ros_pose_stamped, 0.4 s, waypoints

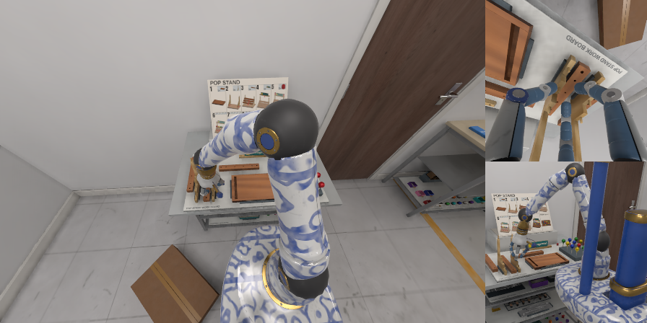R 413 266 100, 19 9 -98, -1 100 9, 32, tips 0 -25 146, 20 12 146, -20 12 146. Base. Camera 17 146 738, 64 -4 -77, -7 -100 0
pose: {position: {x: 0.4134, y: 0.2658, z: 0.1001}, orientation: {x: -0.002, y: 0.994, z: 0.048, w: 0.098}}
gripper: {position: 0.0318}
thumb: {thumb_x: 0.0000, thumb_y: -0.0247, thumb_z: 0.1463}
index: {index_x: 0.0203, index_y: 0.0118, index_z: 0.1458}
middle: {middle_x: -0.0204, middle_y: 0.0118, middle_z: 0.1458}
base: {forward: 0.0000, left: 0.0000, turn_left: 0.000}

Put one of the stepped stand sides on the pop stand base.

pose: {position: {x: 0.4161, y: 0.2666, z: 0.0979}, orientation: {x: -0.002, y: 0.993, z: 0.051, w: 0.102}}
gripper: {position: 0.0339}
thumb: {thumb_x: 0.0000, thumb_y: -0.0247, thumb_z: 0.1465}
index: {index_x: 0.0216, index_y: 0.0127, index_z: 0.1462}
middle: {middle_x: -0.0217, middle_y: 0.0127, middle_z: 0.1462}
base: {forward: 0.0001, left: -0.0001, turn_left: 0.000}
